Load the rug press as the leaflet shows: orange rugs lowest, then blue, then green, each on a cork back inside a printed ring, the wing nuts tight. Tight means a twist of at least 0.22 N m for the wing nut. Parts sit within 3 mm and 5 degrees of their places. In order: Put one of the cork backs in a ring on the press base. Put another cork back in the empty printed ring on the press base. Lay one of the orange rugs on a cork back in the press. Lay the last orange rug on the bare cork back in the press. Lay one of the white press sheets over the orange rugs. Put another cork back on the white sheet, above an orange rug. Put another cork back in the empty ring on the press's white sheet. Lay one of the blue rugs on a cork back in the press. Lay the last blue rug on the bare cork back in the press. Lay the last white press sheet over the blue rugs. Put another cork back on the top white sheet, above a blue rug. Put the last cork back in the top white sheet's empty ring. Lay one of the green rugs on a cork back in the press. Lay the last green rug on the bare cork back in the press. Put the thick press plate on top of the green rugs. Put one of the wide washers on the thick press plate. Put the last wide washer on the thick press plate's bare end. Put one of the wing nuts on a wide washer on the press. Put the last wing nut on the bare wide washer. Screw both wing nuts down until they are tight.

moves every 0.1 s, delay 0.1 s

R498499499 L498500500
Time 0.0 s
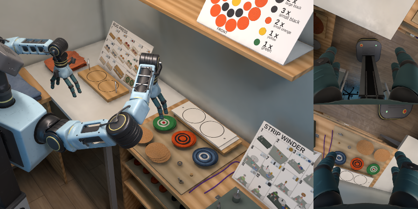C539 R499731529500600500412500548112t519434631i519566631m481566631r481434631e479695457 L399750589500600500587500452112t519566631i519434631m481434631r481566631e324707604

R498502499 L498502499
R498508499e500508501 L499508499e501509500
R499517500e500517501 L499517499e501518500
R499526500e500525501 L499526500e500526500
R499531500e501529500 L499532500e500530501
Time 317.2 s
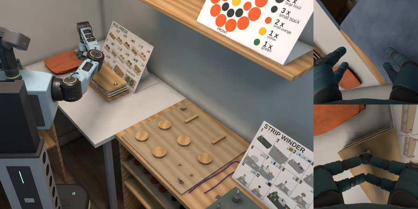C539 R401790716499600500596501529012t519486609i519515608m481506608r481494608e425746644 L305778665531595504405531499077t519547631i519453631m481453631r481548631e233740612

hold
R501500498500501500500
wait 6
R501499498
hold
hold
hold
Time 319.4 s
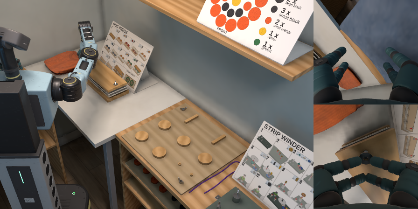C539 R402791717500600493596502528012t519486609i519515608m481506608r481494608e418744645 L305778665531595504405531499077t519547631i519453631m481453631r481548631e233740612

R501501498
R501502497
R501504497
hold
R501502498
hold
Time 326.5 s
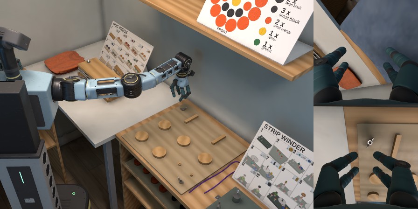C539 R539795626498600500563501423030t518477631i519523631m481523631r481477631e477742584 L306778665531595504405531499077t519547631i519453631m481453631r481548631e233740612

R501526498
hold
hold
hold
hold
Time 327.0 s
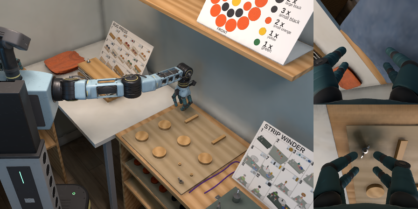C539 R541804626500600500563500422030t518477631i519523631m481523631r481477631e477743584 L306778665531595504405531499077t519547631i519453631m481453631r481547631e233740612

hold
R498499501
R497499501
hold
R498499500
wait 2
R499506497501498500500
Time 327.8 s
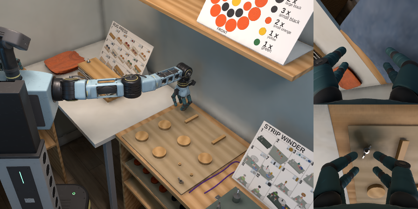C539 R540804626500600500563500422030t518477631i519523631m481523631r481477631e477743584 L306778665531595504405531499077t519547631i519453631m481453631r481547631e233740612

R499514496501496499500
R499519496
R499519498
R499513498
R499506499
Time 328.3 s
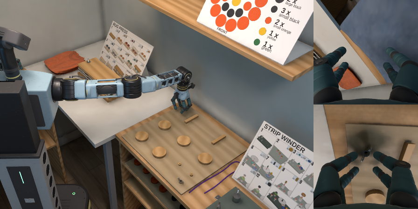C539 R540810626500600500566500425030t518477631i519523631m481523631r481477631e477744584 L306778665531595504405531499077t519547631i519453631m481453631r481547631e233740612

hold
hold
Rt500505501i500494500m500495500r500505500
Rt500510501
Rt500507500m500494500r500505500
Rt500506500i500494500m500494500r500505500
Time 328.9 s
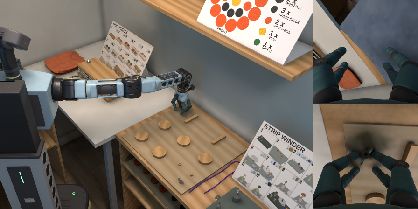C539 R540811626500600500566500425020t518483632i519518631m481520631r481481631e477744584 L306778665531595504405531499077t519547631i519453631m481453631r481548631e233740612

Rm500495500r500505500
Rt500503499i500496499m500497499r500503499
Rt500505498i500493497m500494498r500506498
hold
R499498499t500505498i500493497m500495498r500505498
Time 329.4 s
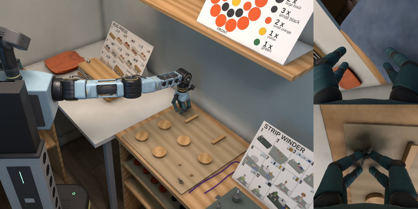C539 R540811626500600500566500425012t518487631i519514631m481513630r481487630e477744584 L306778665531595504405531499077t519547631i519453631m481453631r481547631e233740612

R499495499
R499491499
R499487499t500505499
R499483499
R499480499
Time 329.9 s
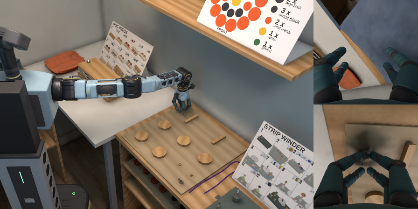C539 R540809626500600500566500425011t518487631i519514631m481509629r481490629e477743583 L306778665531595504405531499077t519547631i519453631m481453631r481548631e233740612

R499480499
R499486498
hold
R499497499t500504499i500494499m500501501r500499501
hold
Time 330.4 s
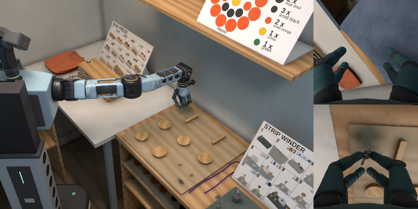C539 R540803625500600500566500425011t518488631i519515631m481509629r481490629e477742582 L306778665531595504405531499077t519547631i519453631m481453631r481547631e233740612

Rt500503499
R498497499t500502499i500496499m500502501r500498501
R499487499m500502501r500498501
R498473499i500497499m500503501r500497501
R494457502t500501500i500498499
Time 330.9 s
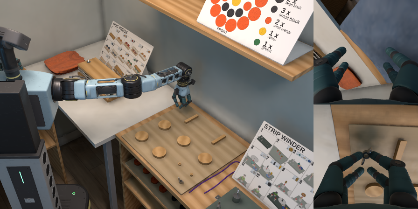C539 R540800626500600501566500425012t518487631i519515632m481511630r481488630e477741582 L306778665531595504405531499077t519547631i519453631m481453631r481547631e233740612

R486449505
R472455512500498500500m500502500r500498500
R457468519500496501500
R446483524500495501500
R441492528500495501500t500502499i500497499
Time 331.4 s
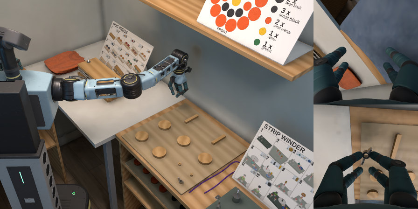C539 R530783631501600501568500427013t518487632i519515631m481514631r481486630e477737575 L306778665531595504405531499077t519547631i519453631m481453631r481547631e233740613

R440497530500495501500t500503498i500495498m500498499r500502499
R440499532500495501500t500504498i500494498m500497499r500503499
R441499533500494502500i500493498m500495499r500505499
R441499534500493502500t500504499m500496499r500504499
R441499534500493502500i500493497
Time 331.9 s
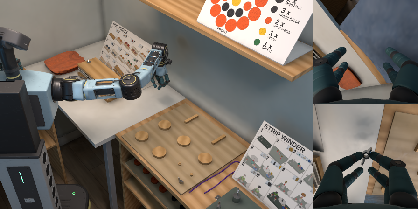C539 R508782643501600500573499432011t518487631i519515631m481512630r481488630e476736573 L306778665531595504405531499077t519547631i519453631m481453631r481547631e233740613

R441499534500493501500
R442499534500493501500
R443498534500494501500i500494498
R443499535501494501500i500495498m500501500r500499500
R443498535501494501500
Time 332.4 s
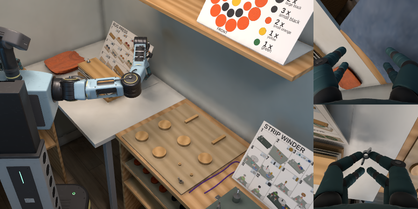C539 R481782660500600500580500440011t518487631i519514631m481510629r481490629e476742586 L306778665531595504405531499077t519547631i519453631m481453631r481548631e233740613

R442499535500494500500i500495499
R443498534500494500500e487514546
R443499534500494500500i500493498m500499500r500501500e484510545
R443498534501494501500e481508544
R443498534501494501500i500494498
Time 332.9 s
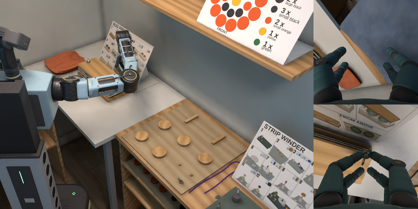C539 R459781674500600499585500447011t518488631i519515631m481510629r481489629e472747602 L306778665531595504405531499077t519547631i519453631m481453631r481547631e233740613

R443498534501494500500m500501500r500499500
R444498534501494500500t500503499i500495498
R443498534501494500500t500502499i500496499m500502501r500498501
R443498534501494500500
R444499534501495500500t500503499i500494498
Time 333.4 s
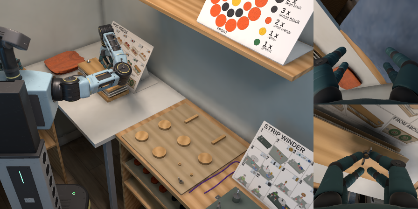C539 R432781691500600500590500456012t518487631i519515631m481511630r481489629e457750625 L306778665531595504405531499077t519547631i519453631m481453631r481548631e233740612

R444499534501495500500m500499500r500501500
R446499533501495500500t500504499i500493498
R453498528501495500500
R464498521501496500500i500495498
R479499512t500503499m500501500r500499500
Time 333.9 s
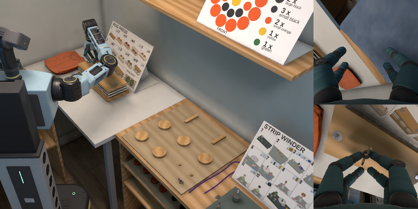C539 R409780705500600499593500463011t518487631i519515631m481511630r481489630e437748639 L305778665531595504405531499077t519547631i519453631m481453631r481548631e233740612

Rt500502499i500496498m500502500r500498500
Ri500497499
R501500499
Rt500504499i500494498m500499500r500501500
Ri500492497m500497499r500503499
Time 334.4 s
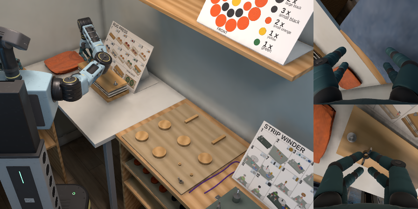C539 R405780708500600500593500464012t518487631i519515631m481512630r481488630e435747640 L305778665531595504405531499077t519547631i519453631m481453631r481547631e233740612

Rt500505498
R501500498r500503499
R502500498i500494498r500501500
Rt500504499
hold
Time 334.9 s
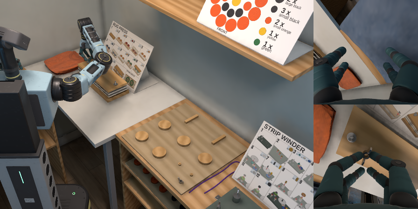C539 R406781708500600500593500464011t518488631i519515631m481510629r481491629e435748640 L305778665531595504405531499077t519547631i519453631m481453631r481547631e233740612

Ri500493498
Ri500494498
Rt500503499m500501501r500499501
Ri500496499m500502501r500498501 B501496505
Rt500502499m500503501r500497501 B502486519
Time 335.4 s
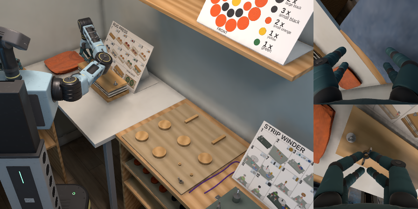C539 R405780708500600500593500464011t518488631i519515631m481510630r481490630e436748641 L305778665531595504405531499077t519547631i519453631m481453631r481547631e233740612

Ri500497499 B504475536
B505469544
B505472538
Rt500503499i500493498m500498499r500502499 B503483522
Rt500504499m500497499r500503499
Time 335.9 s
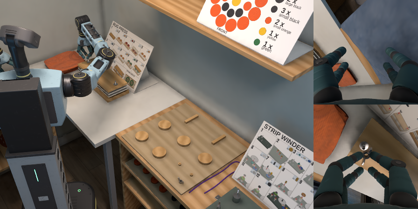C539 R401781717499600500597501476012t518487631i519515631m481512630r481488630e437747653 L307777662530595508406530487077t519547631i519453631m481453631r481547631e240740600

Ri500492497
Ri500493498
Ri500494498m500500501r500500499
Rt500503499i500496499m500501501r500499501
Rt500502499m500502501r500497501
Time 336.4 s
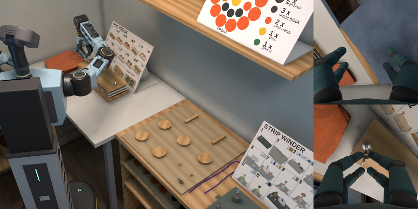C539 R399781716500600500597500476011t518487631i519515631m481510630r481490629e437747653 L305778662530595508406531487077t519547631i519453631m481453631r481547631e240740600

Ri500497499m500503500
Ri500497499r500497501
Rm500502500
Rt500503499i500495498m500499500r500501500
Rt500504498i500492497m500496499r500504498
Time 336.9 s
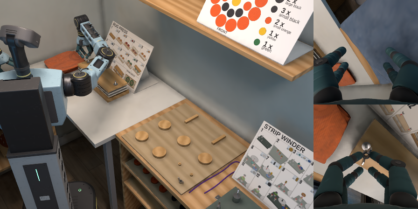C539 R399781716500600500597500476012t518487631i519515631m481513630r481487631e437747653 L305778662530595508406531487077t519547631i519453631m481453631r481547631e240740600

hold
R500501499
R500505499t500504499
R501510500
R501512500
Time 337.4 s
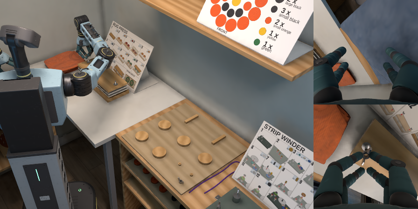C539 R399782717500600500597500476011t518487631i519514631m481509629r481491629e437748653 L305778662530595508406531487077t519547631i519453631m481453631r481547631e240740600

R501511500t500505499
R501507500
R501504499t500504499i500493498
R500503499i500494498m500501500r500499501
R500505499t500503499i500496499m500502501r500498501
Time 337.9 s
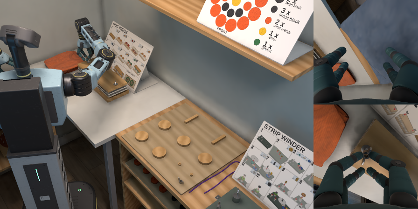C539 R400786717500600500597500476011t518488631i519515631m481509629r481490629e438750653 L305778662530595508406531487077t519547631i519453631m481453631r481548631e240740600

R500506499t500502499m500503501r500497501
R501507499i500497499m500503501r500497501
R501509499t500501499i500497499m500503501r500497501
R500510498t500501500i500498500m500501501r500499501
R500508498i500499500m500499500r500501500
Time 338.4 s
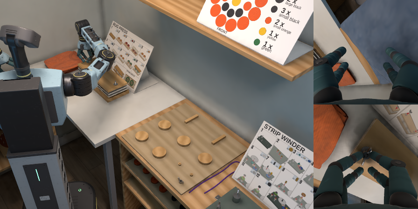C539 R400789717500600500597500476012t518487631i519515631m481513630r481487630e438752653 L305778662530595508406531487077t519547631i519453631m481453631r481547631e240740600

Rt500499500i500501500m500500499r500500499
Rt500497500i500504500m500502500r500498500
Rt500492500i500507500m500507500r500493500
Rt500488500i500511500m500511501r500489501
Rt500491500i500507500m500510501r500490501
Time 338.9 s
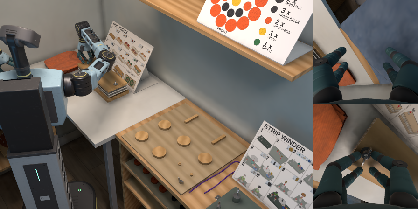C539 R400791717500600500597500476022t518482631i519520632m481515630r481484630e438752653 L305778662530595508406531487077t519547631i519453631m481453631r481548631e240740600

Rm500508501
Ri500501499
Rr500498500
Rm500501500
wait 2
R504488497 L502499488
R510478492500501500500t500501499m500499499 L504499475
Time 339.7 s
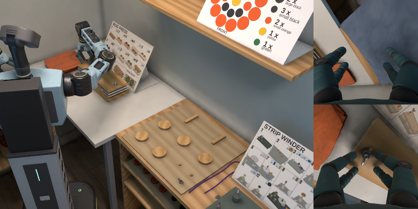C539 R400790717500600500597500476034t518475631i519525631m481525631r481475631e438752653 L305778662530595508406531487077t519547631i519453631m481453631r481547631e240740600

R528475479500504500500t500505499i500495499m500494499r500505499 L506499459
R546481466500509500500t500502500i500498500m500499500r500502500e551496478 L508499449
R561490457500512500500t500503499i500496499m500496499r500504499e564497467 L508499451
R567496452499513500500t500499501i500500501m500501501r500499501e565495459 L507499460
R569499451499512500500t500499500 L504500476
